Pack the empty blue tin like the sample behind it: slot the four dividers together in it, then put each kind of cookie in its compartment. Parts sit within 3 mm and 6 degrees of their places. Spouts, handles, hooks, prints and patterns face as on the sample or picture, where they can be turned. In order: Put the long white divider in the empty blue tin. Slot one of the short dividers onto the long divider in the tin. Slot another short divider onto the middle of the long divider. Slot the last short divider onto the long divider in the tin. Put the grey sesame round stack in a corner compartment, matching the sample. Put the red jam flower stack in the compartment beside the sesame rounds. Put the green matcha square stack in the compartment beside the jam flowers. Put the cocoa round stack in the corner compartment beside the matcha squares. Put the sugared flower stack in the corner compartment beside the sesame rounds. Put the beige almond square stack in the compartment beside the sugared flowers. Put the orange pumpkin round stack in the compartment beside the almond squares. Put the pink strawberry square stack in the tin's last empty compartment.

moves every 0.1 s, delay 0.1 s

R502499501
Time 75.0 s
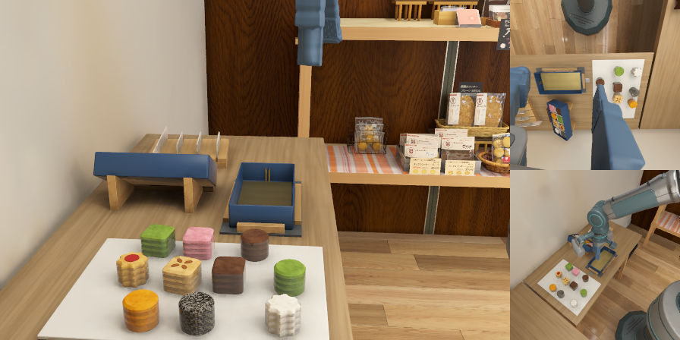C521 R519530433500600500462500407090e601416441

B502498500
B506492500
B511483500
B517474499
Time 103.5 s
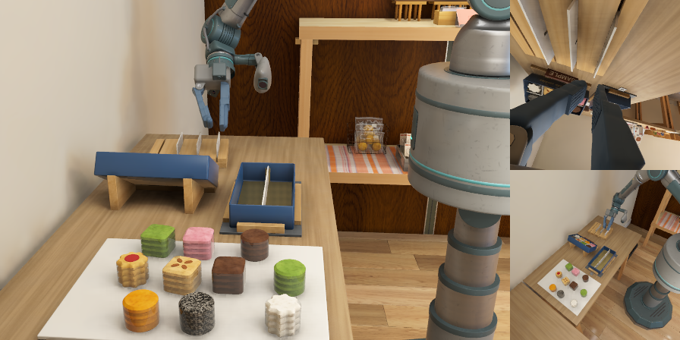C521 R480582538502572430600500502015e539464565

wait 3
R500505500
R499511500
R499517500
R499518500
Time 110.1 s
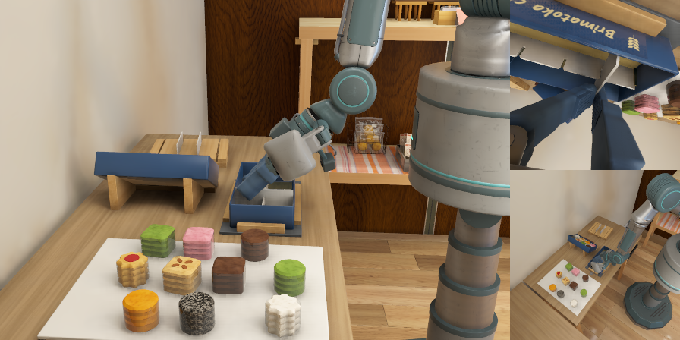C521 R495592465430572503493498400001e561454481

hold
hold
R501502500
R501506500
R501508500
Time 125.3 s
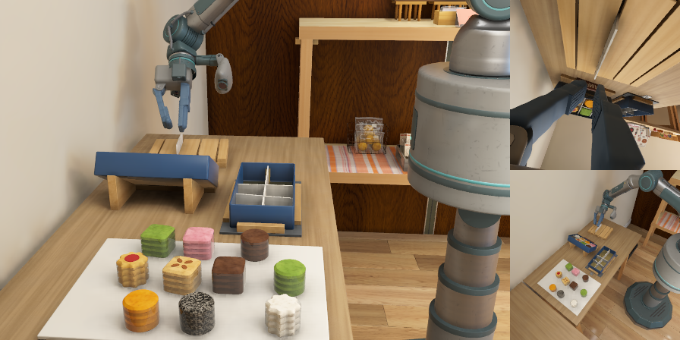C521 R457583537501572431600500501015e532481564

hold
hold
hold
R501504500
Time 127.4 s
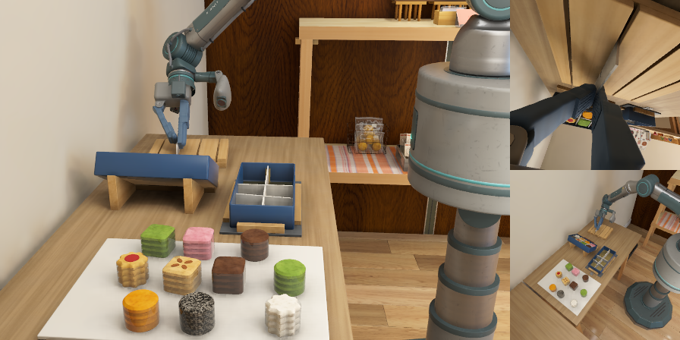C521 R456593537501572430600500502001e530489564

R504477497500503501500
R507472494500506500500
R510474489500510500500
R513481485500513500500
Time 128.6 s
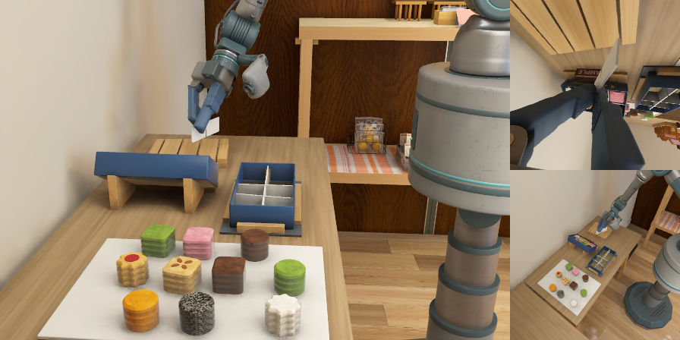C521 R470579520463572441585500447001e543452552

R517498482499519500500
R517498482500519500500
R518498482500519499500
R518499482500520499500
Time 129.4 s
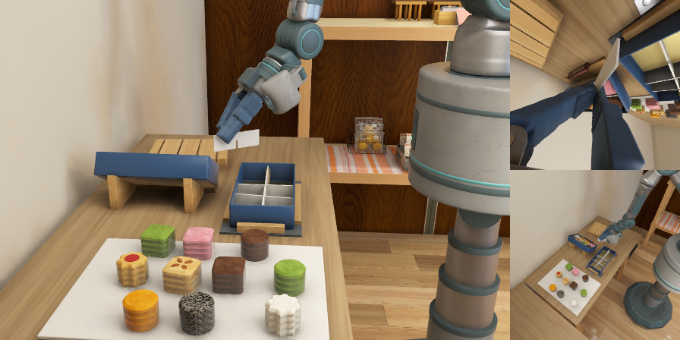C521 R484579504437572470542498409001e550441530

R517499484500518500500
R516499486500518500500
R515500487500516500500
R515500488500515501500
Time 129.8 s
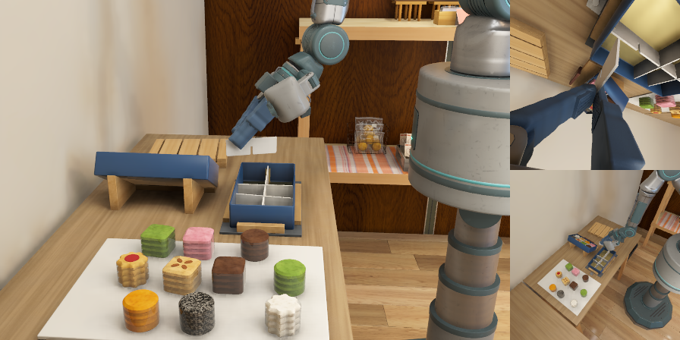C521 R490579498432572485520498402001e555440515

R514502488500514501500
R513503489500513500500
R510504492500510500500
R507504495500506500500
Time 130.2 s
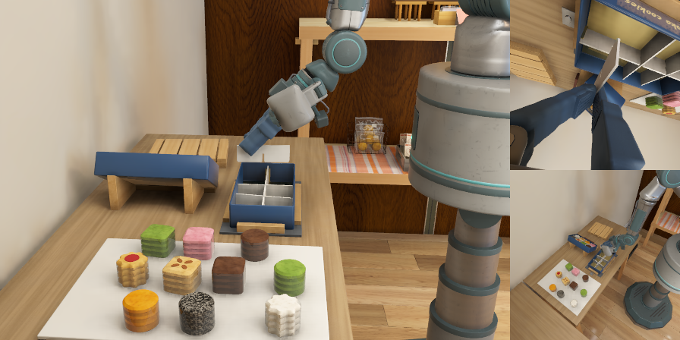C521 R496580492430572500498498400001e558441503

R504503498500503500500
hold
hold
R501498501499500500500
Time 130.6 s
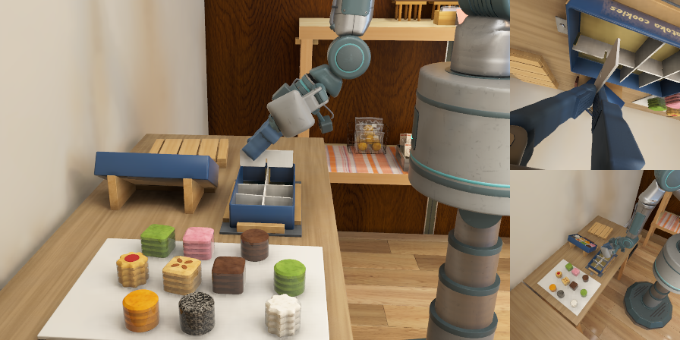C521 R497582491431572503493498400001e559443499

hold
hold
hold
R502503500
R502507500
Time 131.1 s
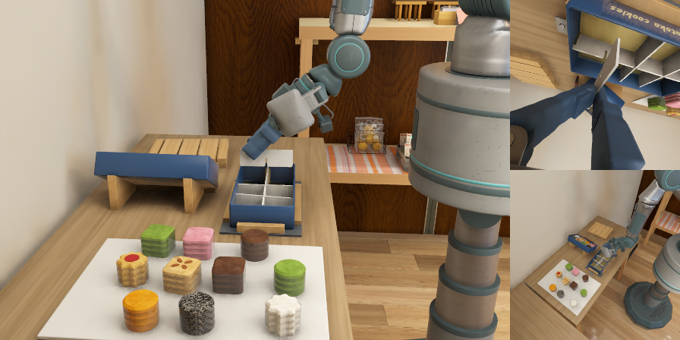C521 R497582491431572503493498400001e559442499

R502510500
R502511500
R502512500
R501511500
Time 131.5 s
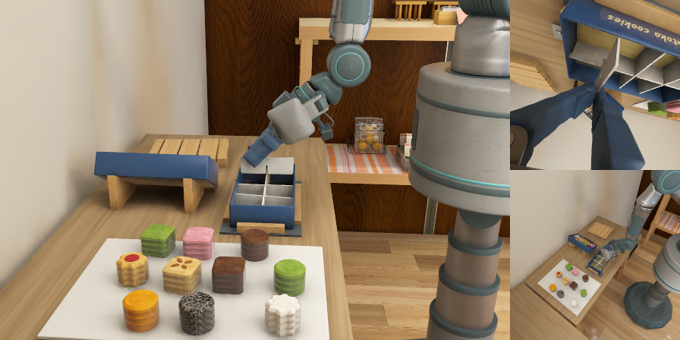C521 R497586491431572503493498400001e557446498

R501511500499500500500
R501510501
R502507501
hold
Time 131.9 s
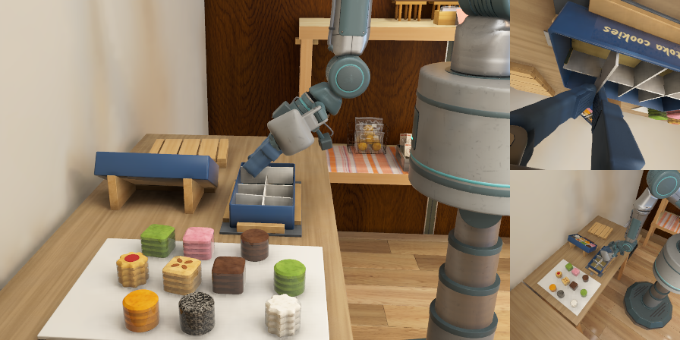C521 R497591491431572502493497400001e554450496

hold
hold
R501502501
R501506501
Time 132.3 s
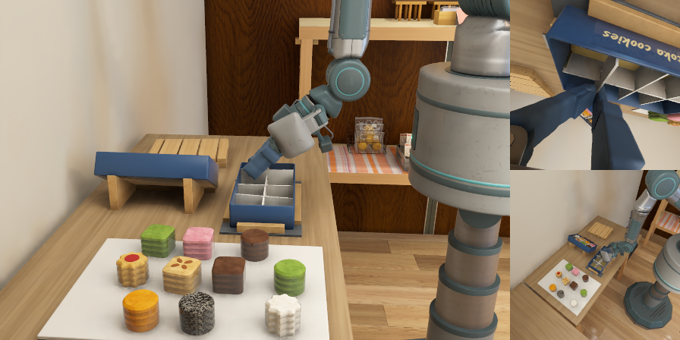C521 R497592491431572502493497400001e553451496

R501508500
R501507500500500501510
R501504500
R501500501500500500506
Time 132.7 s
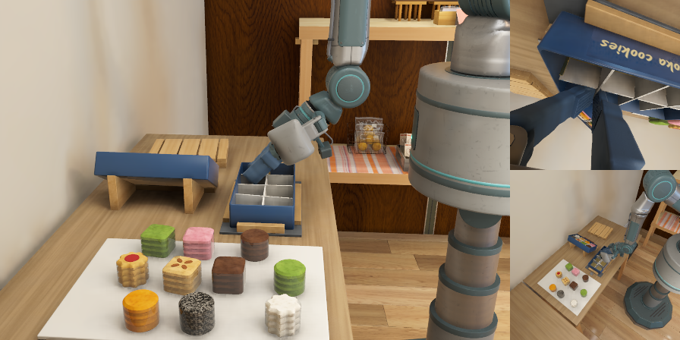C521 R497595490430572502493497400011e552454495

R501494500
R501488500
R501478499
R501470499
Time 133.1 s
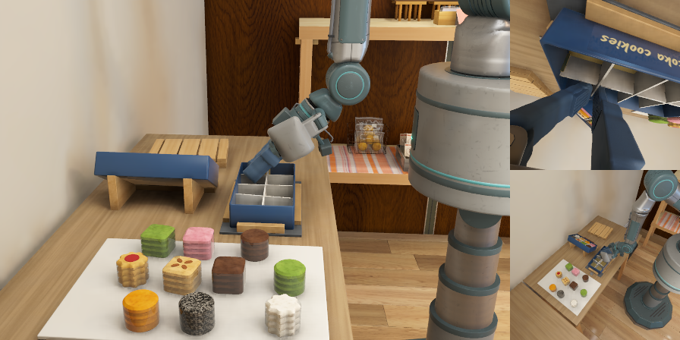C521 R497592490431572503493497400007e553453495

R504467496
R506470491
R510477477501501501500
R515486465502501501509
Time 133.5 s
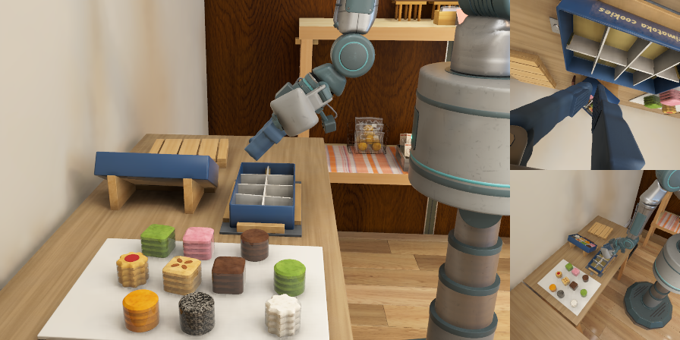C521 R498581488431572502493497400007e561442498

R519494456502500501500
R519500456
R517506462501500501500
R514510470
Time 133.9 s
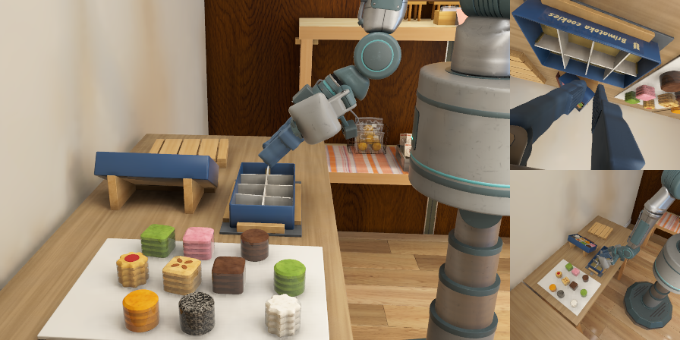C521 R505578469430571505493499400016e570441487

R509511482
R504509493
R502504499
R502501500
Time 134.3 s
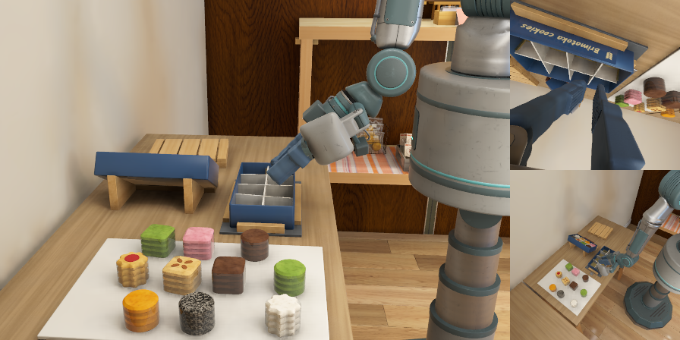C521 R508583462429571505492500400016e572446479

hold
hold
hold
R501504501
R501509501
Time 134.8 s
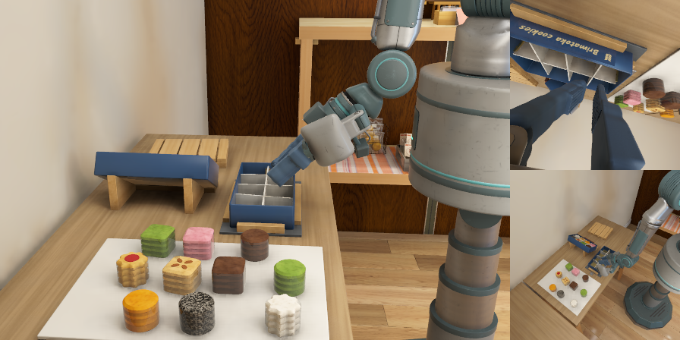C521 R508583462429571505493500400016e572446478

R502514500
R502515500
R502514500
R501511500
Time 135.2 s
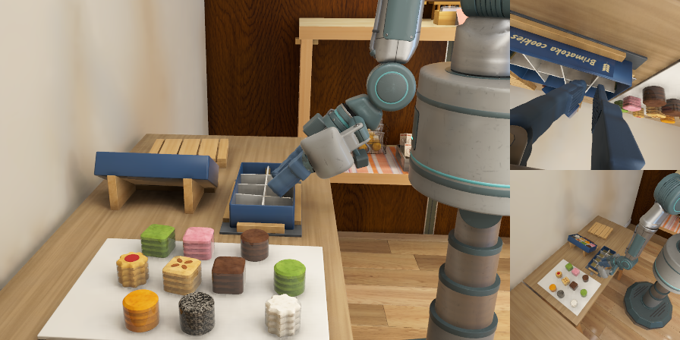C521 R509589462430571505493500400016e570451476

R502506502500499500500
R502501504
R502498505
R501498504
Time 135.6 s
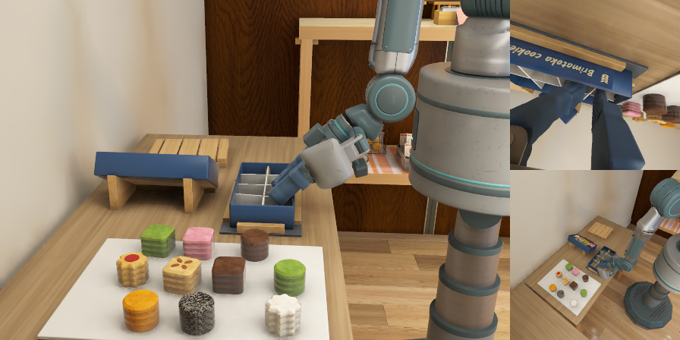C521 R509593462429571505493500400016e568454475

R501499503
hold
hold
R501498500500500501484
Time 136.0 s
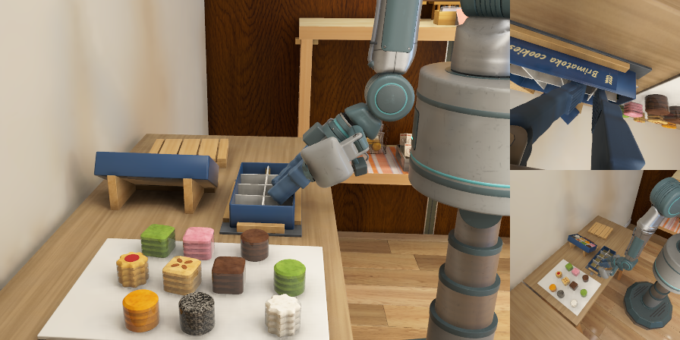C521 R509593464430571505493500400016e568454475

hold
R501499500500500500500
hold
hold
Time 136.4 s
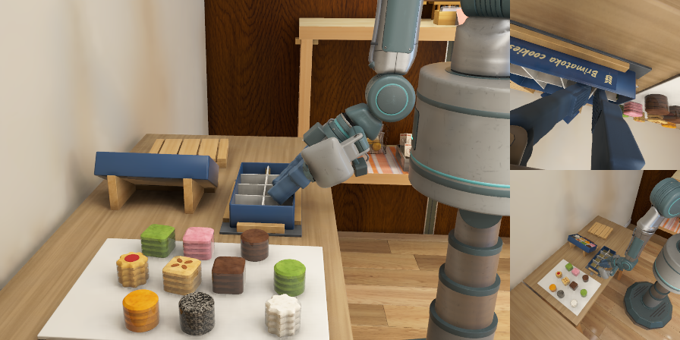C521 R509593463429570505493500400000e568454475

hold
R502498501500500500506
hold
hold
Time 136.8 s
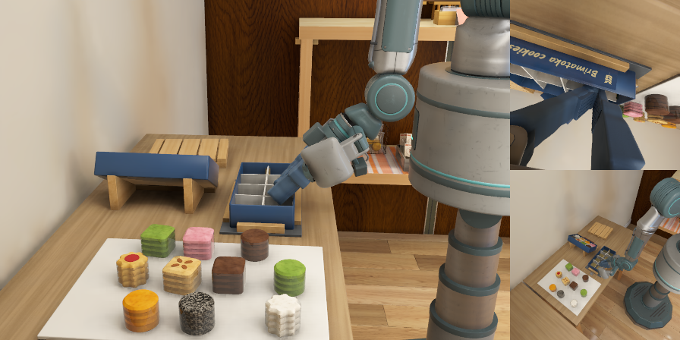C521 R509592463429571505493500400000e568454475

hold
hold
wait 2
R501496500
R501492499
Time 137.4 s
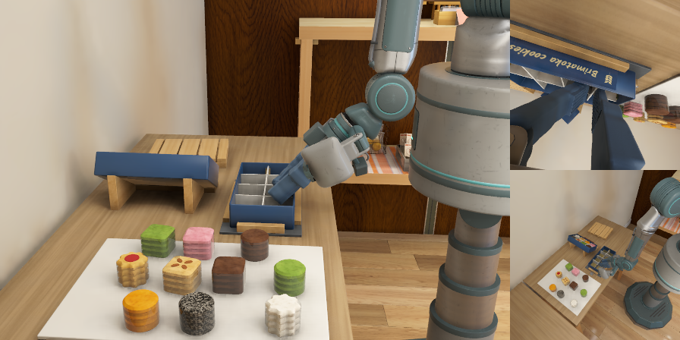C521 R509592463429571505493500400012e568454475

R501485499
R501478500
R501474501
R501474501
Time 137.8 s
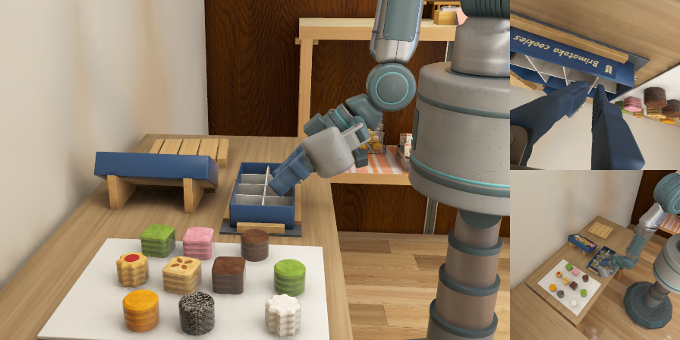C521 R509587463429571505494500400012e570449477

R501480501
R501486501
hold
R501496500
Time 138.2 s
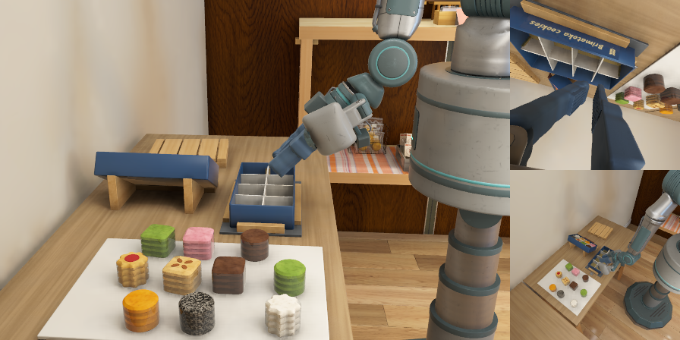C521 R509579463429571505494500400012e573443481

hold
hold
R501498501
hold
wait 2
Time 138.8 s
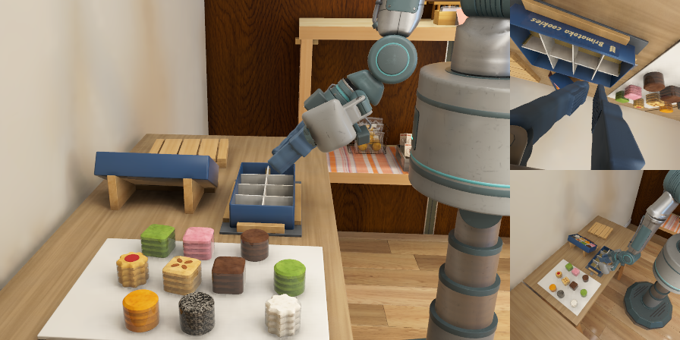C521 R509578463429571505493500400012e574442481

R500499495500499501500
R498499488500498501500
R494499476500495501500
R490498466500493501500
R488499456500491502500
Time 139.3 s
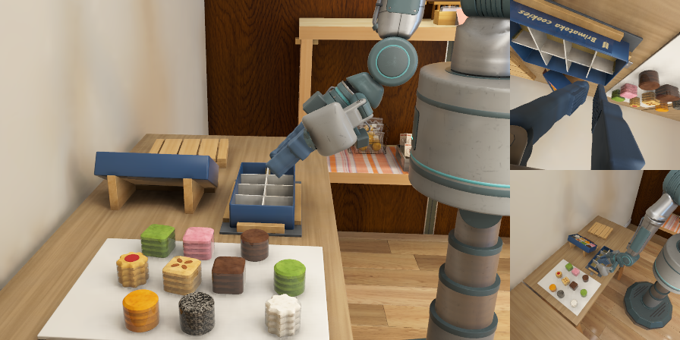C521 R507578458429570502497500400012e574443480

R487499450500490502540
R486498447499489502540
R485498447499489502540
R485498447499489503539
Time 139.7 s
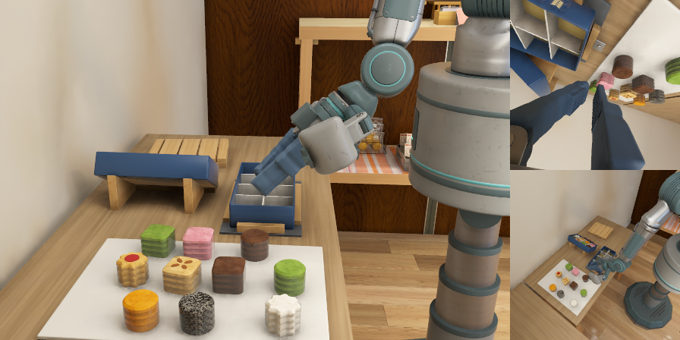C521 R501579437427568493511501401014e574449474

R486498447499489503500
R486498447499489502500
R486498447498489502500
R486498447498489502500
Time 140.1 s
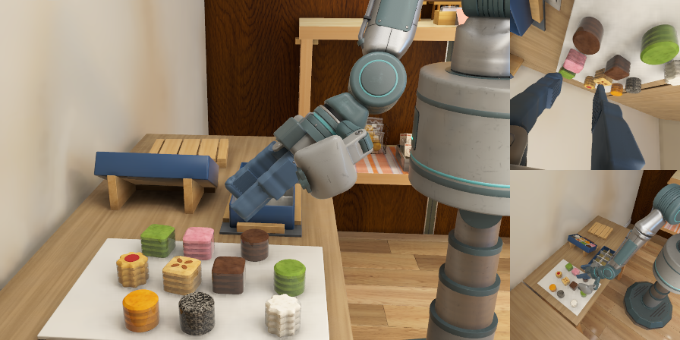C521 R494578418427566483524501403053e573456469

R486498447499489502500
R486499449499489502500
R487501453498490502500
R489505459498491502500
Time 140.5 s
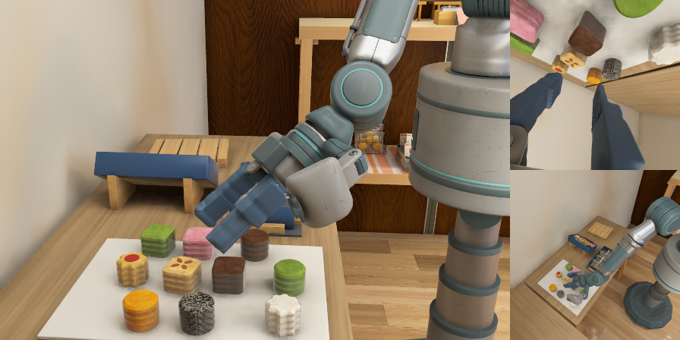C521 R488579395429564471538501407053e571467464

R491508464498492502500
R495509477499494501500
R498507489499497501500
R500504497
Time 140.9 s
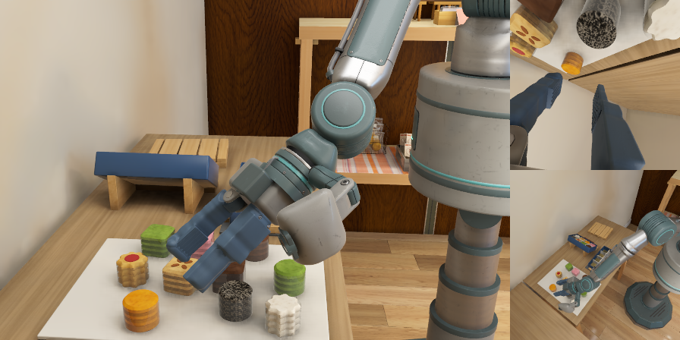C521 R482582378432562462549501413053e569478460

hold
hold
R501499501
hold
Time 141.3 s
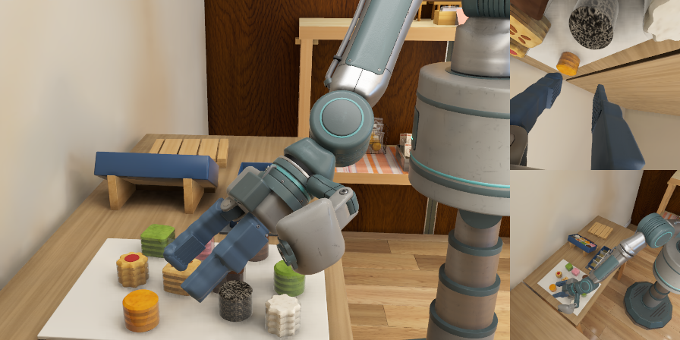C521 R482584377432561461550500413053e568480460

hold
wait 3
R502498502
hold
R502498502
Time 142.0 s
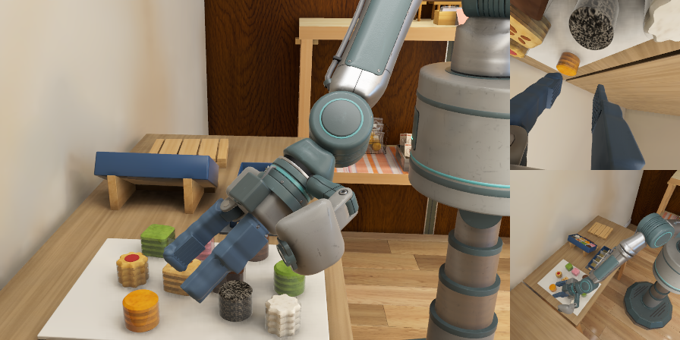C521 R482584377432561461550500413053e568480460

hold
hold
R503498502500498500500
R505498503500496500500
R508498506500493500500
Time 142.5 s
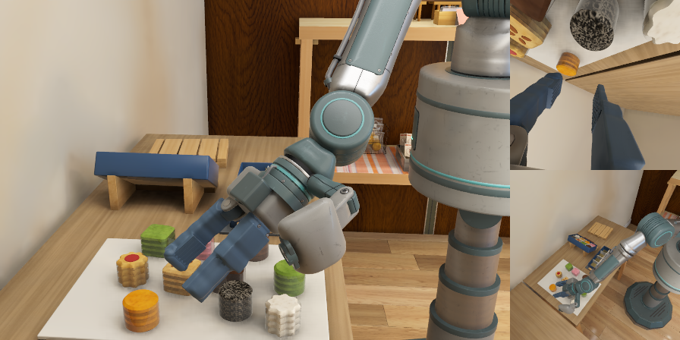C521 R482584377432562459552500414053e568480460

R512498508500489500500
R515499509500487500500
R516500509500486500500
R516499508500486500500
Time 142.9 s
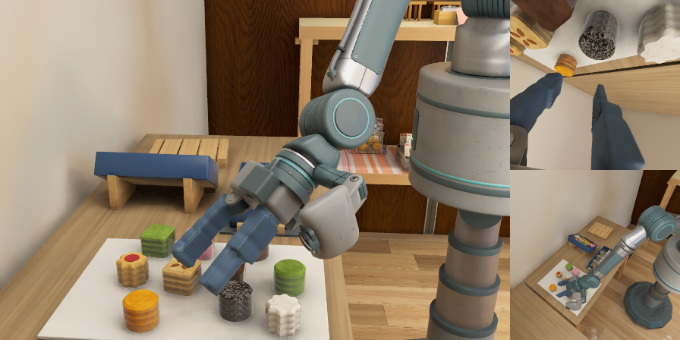C521 R487584380439561449564500423053e567475463

R516499509500485500500
R517499509500485500500
R517499509500485500500
R516498507500486499500
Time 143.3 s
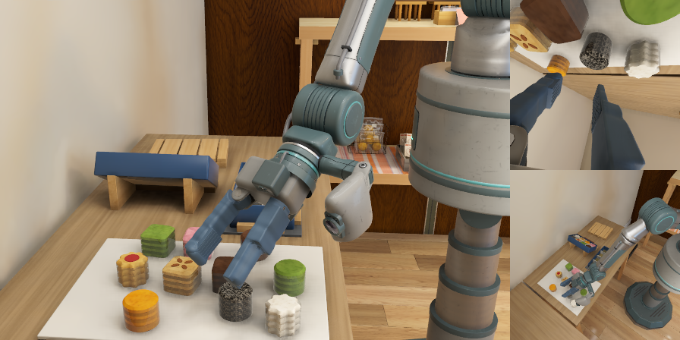C521 R493584383450561439577501437053e564470468

R514499507500488499500
R510499506500491500500
R508499503500494500500
hold
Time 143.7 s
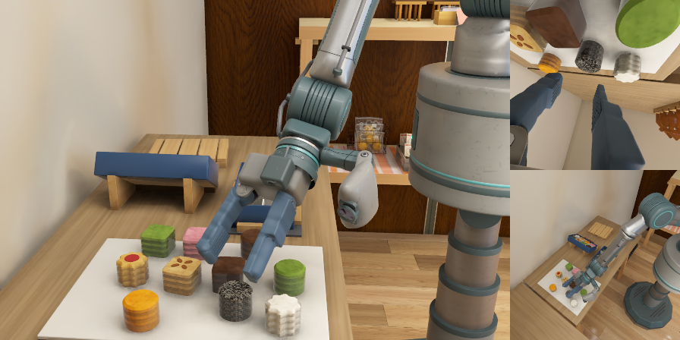C521 R498584386461561431587500451053e562467471

R502498501500499500500
hold
hold
hold
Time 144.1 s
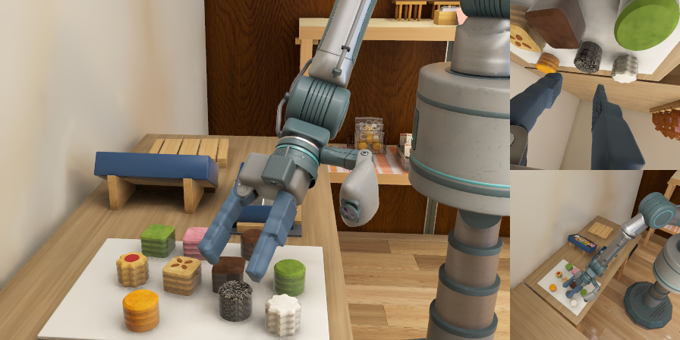C521 R499584386463562430588500453053e561467472

hold
hold
R501498499
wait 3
R501500501500502500500
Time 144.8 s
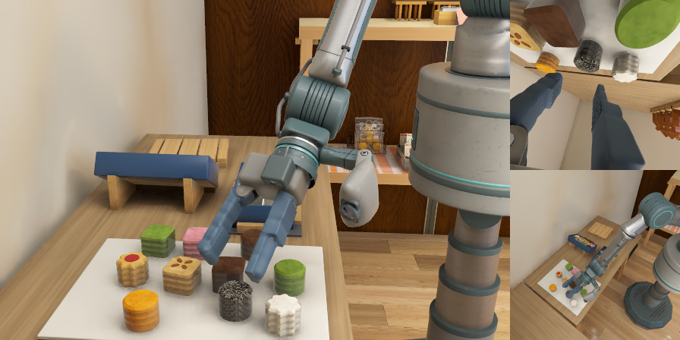C521 R499584385463562430588500453053e561467471

R500501500500504500500
R499504499500507500500
R497506499500509501500
R498510499500507501500
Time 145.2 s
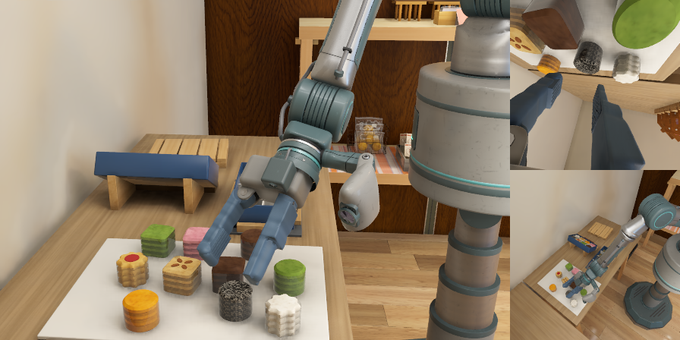C521 R498585385459562433586500448053e562468470

R499511500500505500500
R499511501
R500509501
R500506501
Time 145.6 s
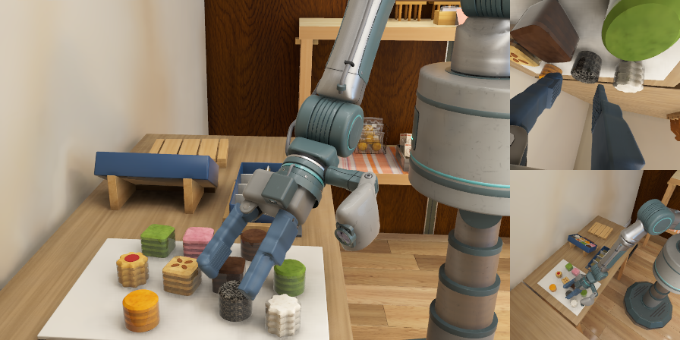C521 R497590385454562436581500442053e563472468

hold
hold
R502498501500500500489
hold
